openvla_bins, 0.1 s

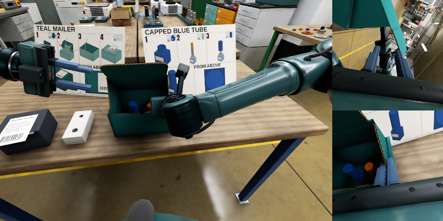R 8 -32 470, -10 -20 97, 99 -7 9, 2. L -198 -78 372, 94 15 31, 28 -86 -43, 34. Base. Camera 404, 0 -76 -65

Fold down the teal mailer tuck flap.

128 128 128 128 128 128 0 129 126 127 110 133 117 85 128 128 128
